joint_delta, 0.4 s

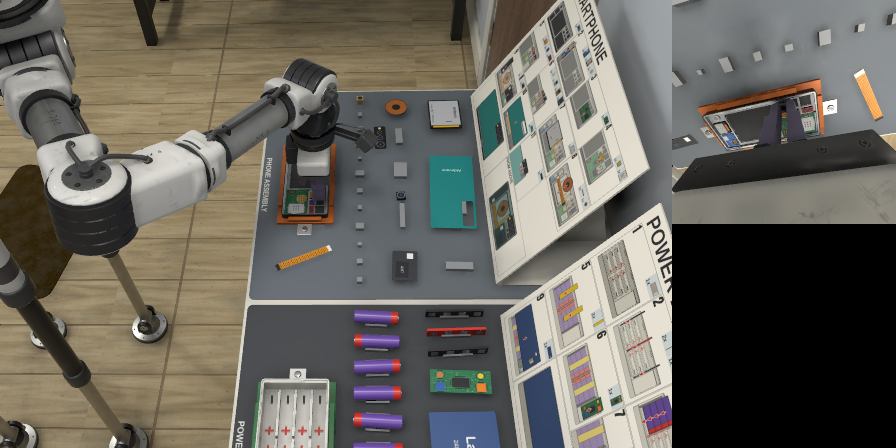R joints 67 97 -99 123 91 -79 57, 643 -49 27, 0 0 -100, -3 -100 0, 9. Torso joints 601. Base. Camera 705 -830 936, -3 61 -79, 100 0 -4

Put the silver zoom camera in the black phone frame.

R500499499500498500500515 B500500500
